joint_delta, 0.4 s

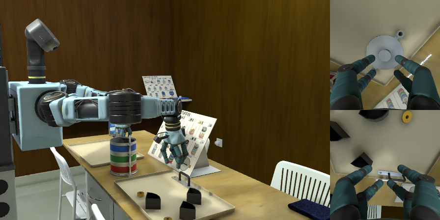R joints 108 68 -112 105 -88 76 121, 489 -322 141, 13 2 -99, -10 100 1, 51, tips 19 -34 131, 19 33 131, -19 12 131, -19 -11 132. L joints 95 47 -107 86 -86 77 71, 530 256 84, 0 0 -100, 84 54 0, 40, tips 19 28 131, 19 -28 131, -19 -28 131, -19 28 131. Torso joints 627. Base. Camera -167 -1255 524, 54 83 -16, 84 -54 1

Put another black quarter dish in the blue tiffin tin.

R438545483404468432458501t500500500i500500500m500499500r500500500 L500500500499500500500501t500500500i500500500m500500500r500500500 B500500500
